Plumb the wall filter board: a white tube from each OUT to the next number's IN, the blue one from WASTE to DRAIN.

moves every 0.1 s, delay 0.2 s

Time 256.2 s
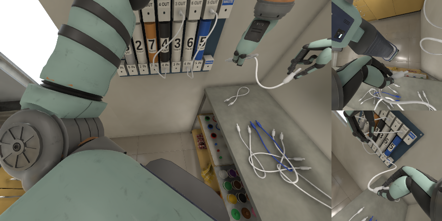C553 R600553325487599494468501595004t515525605i514546605m506538552e624535238 L559544337537579549549438561000t512469604i518453606m503459604e486502324 E532552

R493515511501489501500 L472462519517509505500
R493514511501489501500 L472461519517510505500
R493513510500490501500 L474464517515509504500
R495507505500494500500 L484477509509505503500
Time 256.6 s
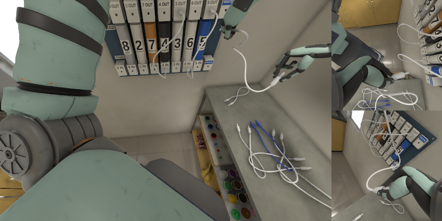C553 R597560331486599492452500588004t515525605i514546605m506538552e621540245 L547527346540567562561430537001t512469604i518453606m503458605e476490318 E532552

R497501501t500528488 L494491502
hold
L500499499501500500500
hold
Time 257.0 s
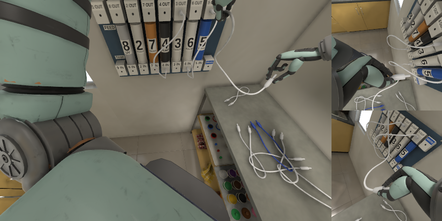C553 R596563333486599491445500584004t514525605i514546605m506538552e619543249 L542520349542562567566429525001t512470604i518454606m503457605e471485315 E532552

hold
hold
Rt506528489
R498498499
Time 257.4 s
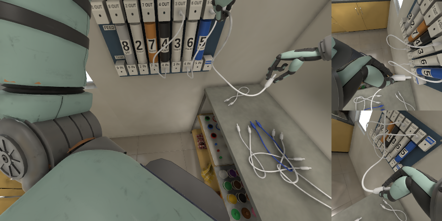C553 R596563333486599491446500584003t509526604i514546605m506538552e618543249 L542520350541561567566429524001t512470604i518454606m503457605e470485315 E532552

R498498500
Rt508528488
hold
hold
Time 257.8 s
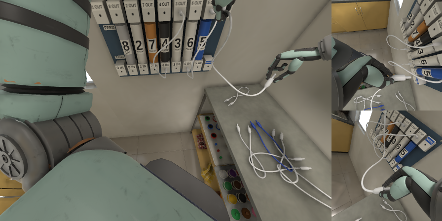C553 R596563333486599491446500584004t510525605i514546605m506538552e618543250 L542520350541561567566429524001t512470604i518454606m503457605e471485315 E532552

L498499498
B502506498
B507519492
B511533486
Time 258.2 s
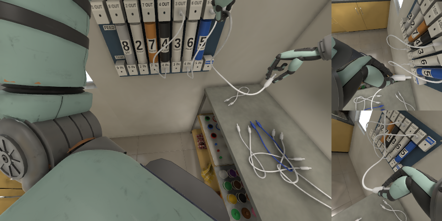C553 R596563333486599491446500584004t513525605i514546605m506538552e618543250 L542520349541561567566429524001t512470604i518454606m503457605e470485315 E532552

B513540484
B513538485
B509528489
B504513495
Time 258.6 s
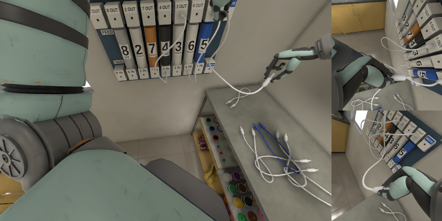C553 R595563334486599491446500584004t514525605i514546605m506538552e618543250 L541520351541561567566429524001t512470604i518454606m503457605e470486314 E532552

hold
L513494483
Rt501528488
hold
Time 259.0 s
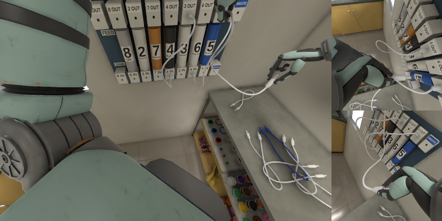C553 R597563331487599491446500584004t515525605i514546605m506538552e620543247 L543520348542561567566429524001t512470604i518454606m503457605e473485312 E532552

hold
hold
hold
hold
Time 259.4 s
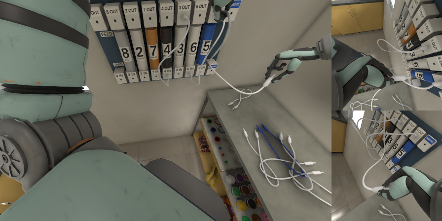C553 R595563334486599491446500584004t514525605i514546605m506538552e618543250 L542520350541561567566429524001t512470604i518454606m503457605e470485315 E532552

hold
hold
hold
hold
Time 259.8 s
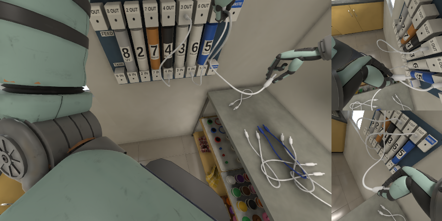C553 R596563333486599491446500584004t514525605i514546605m506538552e618543250 L542520349542561567566429524001t512470604i518454606m503457605e470485315 E532552

E499489
E499465
E500441
E500431
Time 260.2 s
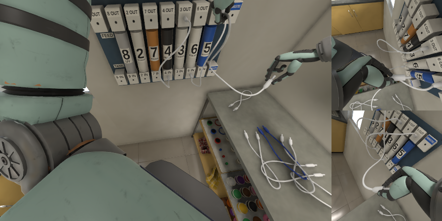C552 R596563333486599491445500584004t514525605i514546605m506538552e618543249 L542520349541561567566429525001t512470604i518454606m503457605e470486314 E532550

E500445
hold
hold
hold
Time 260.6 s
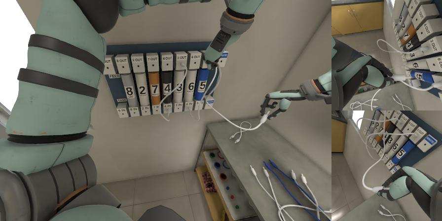C537 R595569330486599491445500584004t514525605i514546605m506538552e618549247 L542526346541561567566429525001t512470604i518454606m503457605e470491311 E532536

Rt501528488
hold
hold
hold
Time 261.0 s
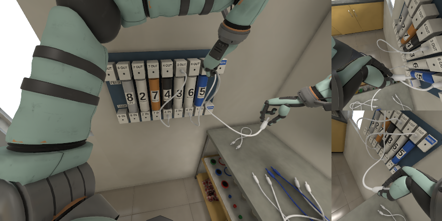C535 R595569330486599491445500584004t513525605i514546605m506538552e618549246 L542526346541561567566429525001t512470604i518454606m503457605e470492311 E532534

hold
hold
hold
hold
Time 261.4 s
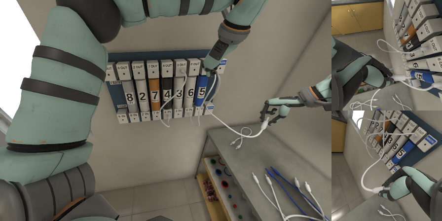C535 R595569330486599491445500584004t511525605i514546605m506538552e618549246 L542526346541561567566429525001t512470604i518454606m503457605e470492311 E532534

hold
hold
hold
Rt507528488
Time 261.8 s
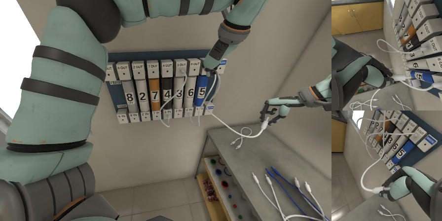C535 R595569330486599491445500584004t510526604i514546605m506538552e618549246 L542526346541561567566429525001t512470604i518454606m503457605e470492311 E532534

hold
hold
hold
hold
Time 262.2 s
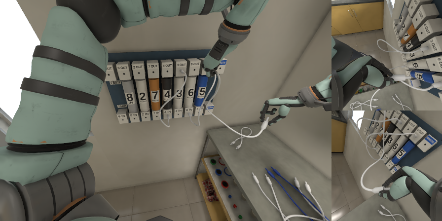C535 R595569330486599491445500584004t511525605i514546605m506538552e618549246 L542526346541561567566429525001t512470604i518454606m503457605e470492311 E532534

hold
hold
hold
hold
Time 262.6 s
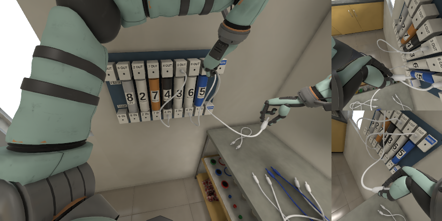C535 R595569330486599491445500584004t513525605i514546605m506538552e618549246 L542526346541561567566429525001t512470604i518454606m503457605e470492311 E532534

hold
hold
L498507515499496500500
L497516532498492500500
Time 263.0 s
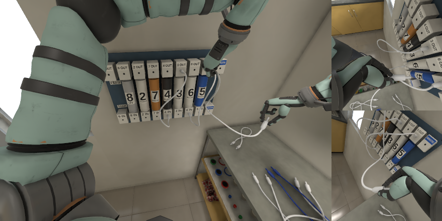C535 R595569330486599491445500584004t514525605i514546605m506538552e618549246 L542526346541561567566429525001t512470604i518454606m503457605e470492311 E532534

L496520538498491499500
L496519536498491499500
L496513531499493500500
L496508525500496500500
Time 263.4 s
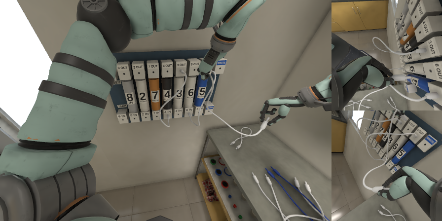C535 R595570330486599491445500584004t514525605i514546605m506538552e618549246 L541534360534563570562430534001t512470604i518454606m503457605e473496315 E532534

L496503518
L497499513
L497498509
L498499505
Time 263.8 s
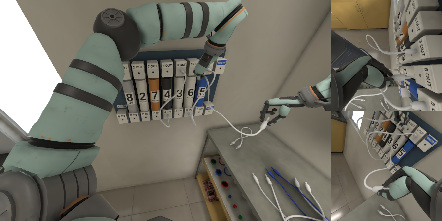C535 R595569329487599491445500584004t514525605i514546605m506538552e618549246 L539537370530564571560430538001t512470604i518454606m503457605e476501318 E532534

L499499502
L499499501
Rt501529488
L498498499
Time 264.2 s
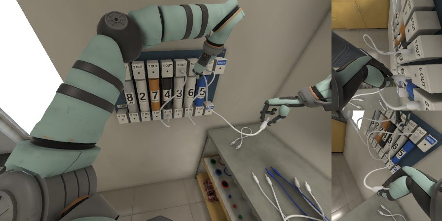C535 R595569330486599491445500584004t515525605i514546605m506538552e618549246 L539537373530564571560430538001t512470604i518454606m503457605e477502319 E532534

hold
hold
hold
hold
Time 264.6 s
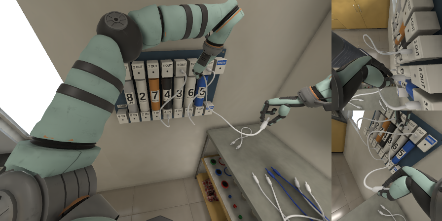C535 R595569330486599491445500584004t514525605i514546605m506538552e618549246 L539537373530564571560430538001t512470604i518454606m503457605e477502319 E532534

L499499499
hold
hold
L495499503
L492499506
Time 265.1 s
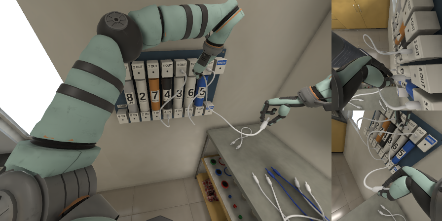C535 R595569330486599491445500584004t514525605i514546605m506538552e618549246 L539537373530564571560430538001t512470604i518454606m503457605e477502319 E532534

L493499506
L496498505500499500500
L500498503500497500500
L502499502500496499500
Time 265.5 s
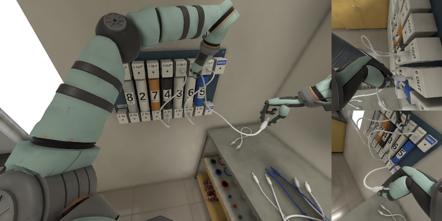C535 R595569330486599491445500584004t514525605i514546605m506538552e618549246 L537538376530564571560430538001t512470604i518454606m503457605e476503320 E532534

L502499502500495500500
L501498502500495500500
L500498502
hold
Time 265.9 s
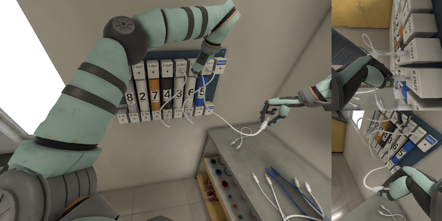C535 R595569330486599491445500584004t514525605i514546605m506538552e618549246 L538537377525564573558430542001t512470604i518454606m503457605e480504319 E532534

hold
hold
hold
hold
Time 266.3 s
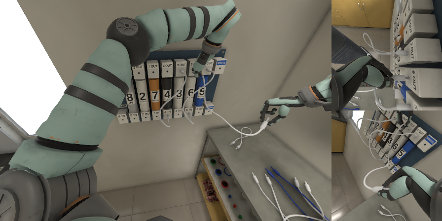C535 R595569330486599491445500584004t513525605i514546605m506538552e618549247 L538537378524564573557430543001t512470604i518454606m503457605e481504319 E532534

hold
hold
hold
hold
hold
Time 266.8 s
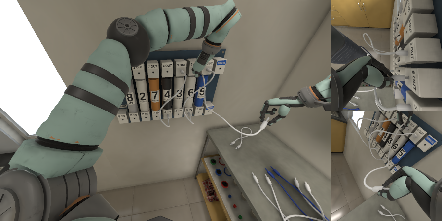C535 R595569330486599491445500584004t513525605i514546605m506538552e618549247 L538537378524564573557430543001t512470604i518454606m503457605e481504319 E532534

hold
hold
Rt501529487
hold
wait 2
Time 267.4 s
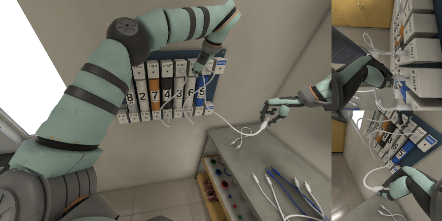C535 R595569330486599491445500584004t513525605i514546605m506538552e618549247 L538537378524564573557430543001t512470604i518454606m503457605e481504319 E532534

hold
hold
Rt507528488
hold
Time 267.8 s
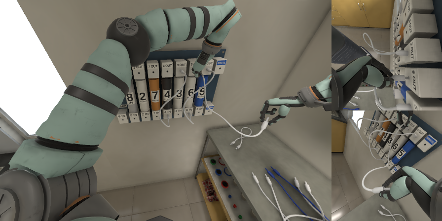C535 R595569330486599491445500584003t509526604i514546605m506538552e618549247 L538537378524564573557430543001t512470604i518454606m503457605e481504319 E532534

hold
L497500504
Rt508528488 L497500509501500500500
L497501512502501500500i500506498
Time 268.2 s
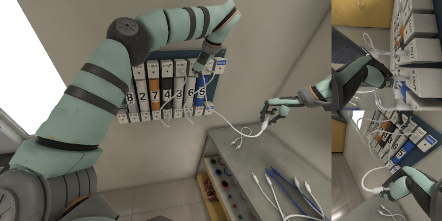C535 R595569330486599491445500584003t509526604i514546605m506538552e618549247 L538537378524564573557430543001t512470604i518454606m503457605e481504319 E532534

L496502515
L497502515500500500500
L497502516
L497503517
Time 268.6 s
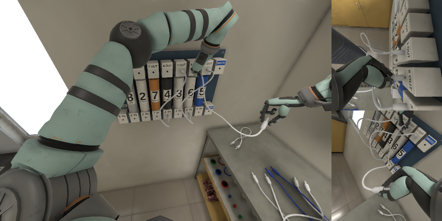C535 R596569330486599491445500584004t511525605i514546605m506538552e618549248 L538538381525563574557429541001t510469604i518454606m503457605e482506321 E532534

L497504519
L497504519
L498504518
hold
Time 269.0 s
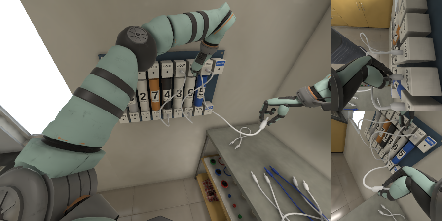C535 R595569331486599492445500584004t513525605i514546605m506538552e618549250 L538537384524564573557430542001t508467603i518451607m503456605e485508323 E532534

L498504517
hold
L498504517
hold
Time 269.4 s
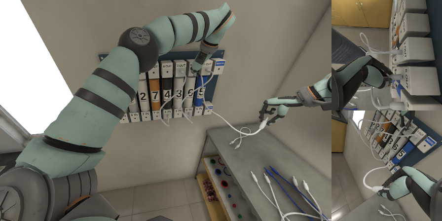C535 R595569331487599492445500584004t514525605i514546605m506538552e618549250 L538537385524564573557430542001t509466603i519450607m503455605e486508323 E532534

hold
Lt505495499i498512496m501506498
hold
Lt505493498i499514495m501507498
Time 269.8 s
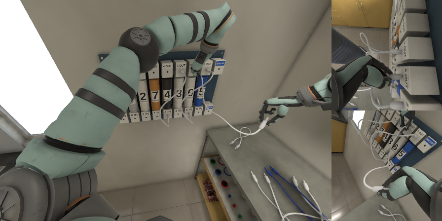C535 R595569331487599492445500584004t514525605i514546605m506538552e617549250 L538537385524564573557430542001t509466603i519449607m503455606e486508323 E532534

hold
Lt505491497i499515494
hold
Lt506489496i498517494m501508496
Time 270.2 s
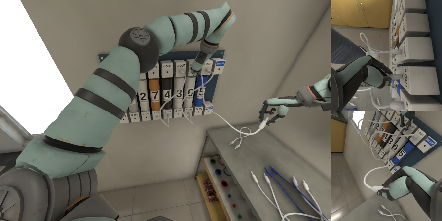C535 R595569331487599492445500584004t515525605i514546605m506538552e618549250 L539537385524564573557430542001t508465603i519449607m503455606e486508323 E532534

hold
Lt506488495i498518493m501509496
hold
L497504517t506486495i498520493m501510496
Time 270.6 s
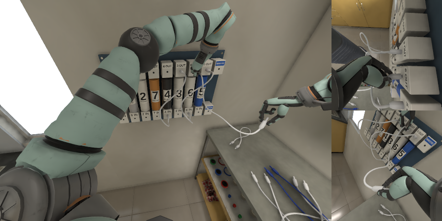C535 R595569331487599492445500584004t515525605i514546605m506538552e617549250 L538537385524564573557430542000t508464602i519449607m503454606e486508323 E532534

L496505518t507485494i499520492
Rt500529487 L495505518
L494505519t507483493i501522492m502511496
Lt507482492i501522491m502511495
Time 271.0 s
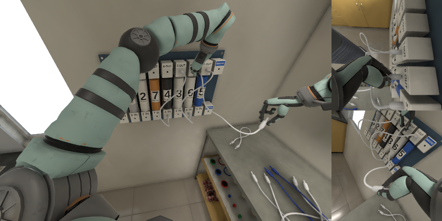C535 R595569331486599492445499584004t515525605i514546605m506538552e617549250 L538537385524564573557430542000t507464602i515449607m502455606e486509323 E532534

L494506518
Lt507480491i501523490m500512495
Lt506481491i495520491m500511495
Lt506486495i495516494m500509496
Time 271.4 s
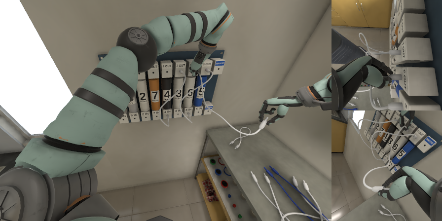C535 R595569331486599492445499584004t513525605i514546605m506538552e617549250 L537537386525564573557430542000t509465603i522451606m504455606e484508324 E532534

Lt506491497i496513495m501507497
L495505516t505497499i495509497m501506498
hold
hold
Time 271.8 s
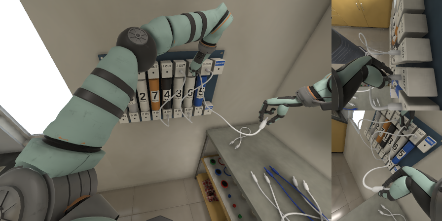C535 R595569331486599492445500584004t512525605i514546605m506538552e617549250 L537537386525563573557429542000t507465602i520451607m502455606e484508324 E532534

hold
hold
hold
hold
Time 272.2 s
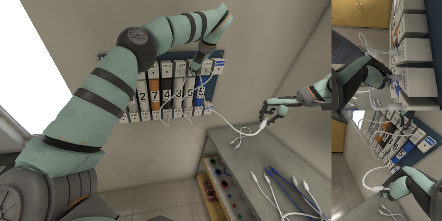C535 R595569331486599492445500584004t511526605i514546605m506538552e617549250 L537537386525564573557430542001t508466603i518450607m503455606e484508324 E532534

hold
hold
Rt505528488 Lt506494499i499512496
Lt506493499i499513496
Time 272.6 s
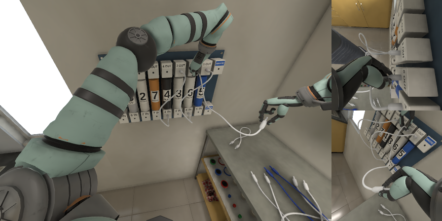C535 R595569331486599492445500584004t511526604i514546605m506538552e617549250 L537537386525564573557430542001t508466602i518450607m503455606e484508324 E532534

Lt506491498i499513495m501506497
hold
Lt505494499i499512496m500506498
Lt505497500i499510497m500505499
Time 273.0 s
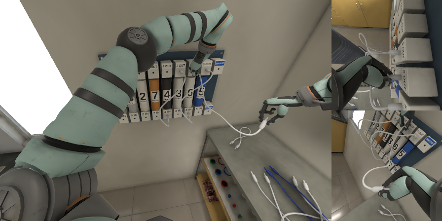C535 R595569331486599492445500584004t512525605i514546605m506538552e617549250 L537537386525564573557430542001t508466603i519450607m503455606e484508324 E532534

hold
hold
hold
hold
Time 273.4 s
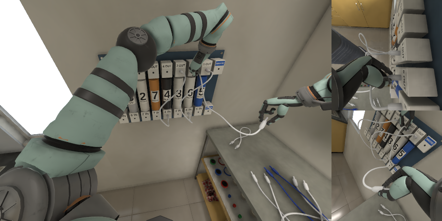C535 R595569331486599492445500584004t513525605i514546605m506538552e617549250 L537537386525563573557429542001t508466603i519450607m502455606e484508324 E532534

hold
hold
hold
hold
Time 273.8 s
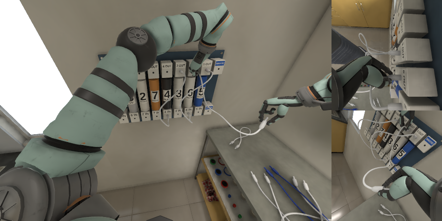C535 R595569331486599492445500584004t513525605i514546605m506538552e617549250 L537537386525563573557429542001t508466603i519450607m502455606e484508324 E532534

hold
hold
hold
hold
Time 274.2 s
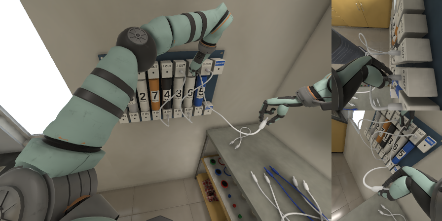C535 R595569331486599492445500584004t513525605i514546605m506538552e617549250 L537537386525563573557429542001t508466603i519450607m502455606e484508324 E532534

hold
hold
hold
hold
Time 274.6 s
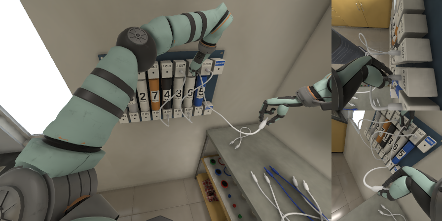C535 R595569331486599492445500584004t514525605i514546605m506538552e617549250 L537537386525563573557429542001t508466603i519450607m502455606e484508324 E532534

hold
hold
hold
hold
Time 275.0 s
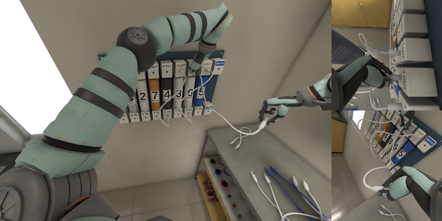C535 R595569331486599492445500584004t514525605i514546605m506538552e617549250 L537537386525563573557429542001t508466603i519450607m502455606e484508324 E532534

hold
hold
hold
hold
hold
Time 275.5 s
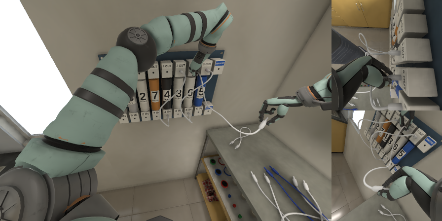C535 R595569331486599492445500584004t514525605i514546605m506538552e617549250 L537537386525563573557429542001t508466603i519450607m502455606e484508324 E532534

hold
hold
hold
hold
hold
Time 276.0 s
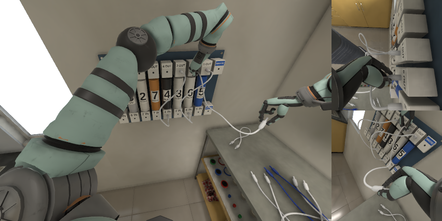C535 R595569331486599492445500584004t514525605i514546605m506538552e617549250 L537537386525563573557429542001t508466603i519450607m502455606e484508324 E532534

hold
hold
Rt501529487
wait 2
R492495498 L497502508
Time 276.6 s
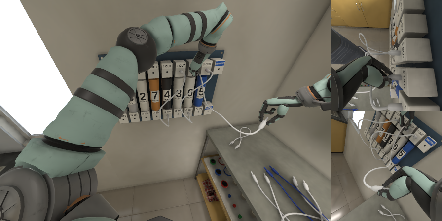C535 R595569331486599492445500584004t514525605i514546605m506538552e617549250 L537537386525563573557429542001t508466603i519450607m502455606e484508324 E532534

R485490489 L498500502
R483487484 L498500500
R484486480 L498499498
R484486478 Lt505499500i499505498m501500499
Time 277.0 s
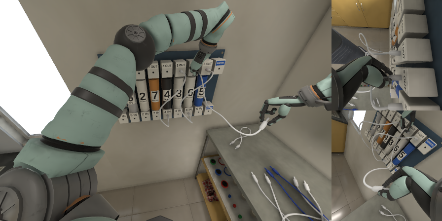C535 R592567327487599491445500584004t514525605i514546605m506538552e619548245 L537537384524563573557430542001t508467603i519451607m502456606e483507321 E532534

R483486478 L499499499t504507501i499497499m500492499
R483485479 Lt504512501i499491499m500486500
R483485479 Lt503512501i500491499m500486499
R483486479 Lt501508500i499493499
